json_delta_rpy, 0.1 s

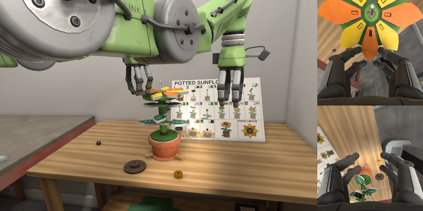R 472 -288 261, 0 0 -100, -100 1 0, 49, tips 18 -33 147, 18 32 147, -18 32 146, -18 -32 147. L 449 16 282, -1 -1 -100, -49 -87 1, 35, tips 18 24 147, 18 -26 146, -18 -16 144, -18 16 144. Base. Camera -102 -366 402, 84 47 -26, 47 -88 -7

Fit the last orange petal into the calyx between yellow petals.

{"left": {"position": {"x": 0.6, "y": -0.8, "z": -1.3}, "grip": 0.16}}
